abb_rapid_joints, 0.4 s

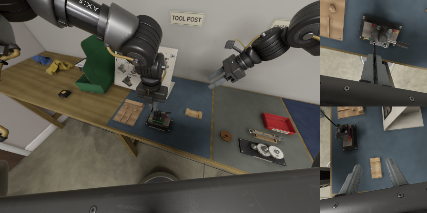R joints 100 60 -78 113 -72 23 81, 503 -270 245, 18 55 -82, 95 -31 0, 50. L joints 127 -2 -116 110 -52 27 0, 424 2 178, -1 0 -100, -38 -93 0, 4. Torso joints 731. Base. Head -4 51. Camera 125 -6 559, 62 -5 -78, -8 -100 0
T_ROB_R: MoveAbsJ [100.4,60.5,-77.5,113.3,-72.3,22.6,80.6], vmax, fine, tool0;
T_ROB_R: g_MoveTo 50.0;
T_ROB_L: MoveAbsJ [126.9,-2.1,-115.8,109.7,-52.3,26.7,0.1], vmax, fine, tool0;
T_ROB_L: g_MoveTo 4.0;
Set_torso [731.1];
Set_base [0.0,0.0,0.0];
Set_head [-4.3,51.4];

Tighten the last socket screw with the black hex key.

T_ROB_R: MoveAbsJ [100.3,60.5,-77.5,113.3,-72.2,22.5,80.5], vmax, fine, tool0;
T_ROB_L: MoveAbsJ [130.2,-3.6,-121.1,109.9,-46.2,27.5,-51.8], vmax, fine, tool0;
T_ROB_L: g_MoveTo 0.3;
Set_base [-0.1,0.0,0.0];
